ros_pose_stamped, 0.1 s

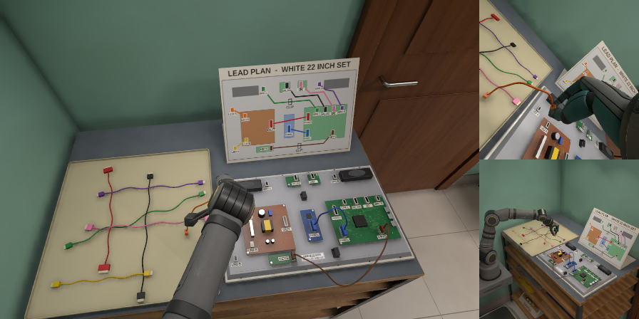R 528 -115 995, 1 -1 -100, 100 -2 1, 2, tips 12 29 104, 13 49 105, 5 38 53. Base. Camera 208 -112 1601, 58 -7 -81, -12 -99 0
pose: {position: {x: 0.5276, y: -0.1149, z: 0.9952}, orientation: {x: 0.715, y: 0.699, z: 0.000, w: 0.005}}
gripper: {position: 0.0018}
thumb: {thumb_x: 0.0120, thumb_y: 0.0292, thumb_z: 0.1042}
index: {index_x: 0.0131, index_y: 0.0494, index_z: 0.1055}
middle: {middle_x: 0.0055, middle_y: 0.0379, middle_z: 0.0527}
base: {forward: 0.0000, left: 0.0000, turn_left: 0.000}

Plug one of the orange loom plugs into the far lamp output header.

pose: {position: {x: 0.5347, y: -0.1363, z: 0.9764}, orientation: {x: 0.711, y: 0.695, z: 0.078, w: -0.071}}
gripper: {position: 0.0005}
thumb: {thumb_x: 0.0130, thumb_y: 0.0412, thumb_z: 0.1003}
index: {index_x: 0.0152, index_y: 0.0373, index_z: 0.1014}
middle: {middle_x: 0.0055, middle_y: 0.0378, middle_z: 0.0526}
base: {forward: 0.0000, left: 0.0002, turn_left: 0.000}
